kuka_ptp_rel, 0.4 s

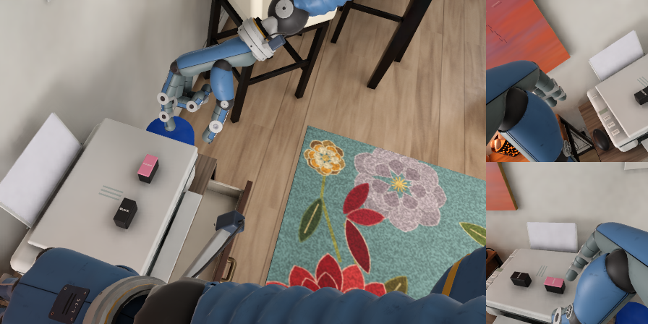R joints 114 44 35 90 -7 -8 -15, 796 -248 995, -2 61 -79, 100 2 -2, 38, tips 26 31 198, 27 119 199, 11 70 119, -18 65 106. L joints 145 -12 1 100 18 -8 -6, 770 166 1112, 0 0 -100, -100 0 0, 154, tips 26 17 196, 37 -167 198, 7 -168 200, -22 -169 194. Torso joints 324. Camera 612 220 1701, 6 -51 -86, -95 -29 11

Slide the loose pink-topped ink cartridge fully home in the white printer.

R: PTP_REL {A1 -12.76, A2 0.10, A3 12.75, A4 -9.72, A5 1.84, A6 -5.33, A7 -4.86}
R: GRIP(38.5)
L: PTP_REL {A1 0.04, A2 0.05, A3 0.01, A4 0.06, A5 -0.01, A6 0.04, A7 -0.02}
